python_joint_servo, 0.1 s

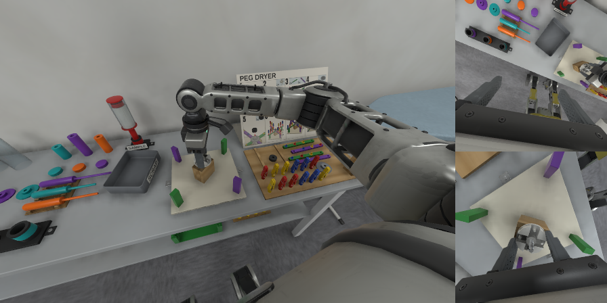R joints 79 29 -82 94 81 -93 0, 459 -95 106, 0 1 -100, -90 43 0, 54. L joints 142 36 -116 78 -52 106 -142, 437 230 425, 0 0 -100, 0 -100 0, 110. Torso joints 376. Base. Head -24 45. Camera 114 -33 472, 65 -29 -71, -41 -91 0
right.servo_j([1.376, 0.498, -1.426, 1.634, 1.408, -1.626, -0.008])
right.gripper.move(0.054)
left.servo_j([2.480, 0.634, -2.028, 1.364, -0.907, 1.849, -2.486])
left.gripper.move(0.110)
torso.move(0.376)
base.move(0.000, 0.000, 0.000)
head.move(-0.419, 0.784)

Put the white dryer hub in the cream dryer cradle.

right.servo_j([1.360, 0.497, -1.434, 1.630, 1.393, -1.611, -0.011])
right.gripper.move(0.044)
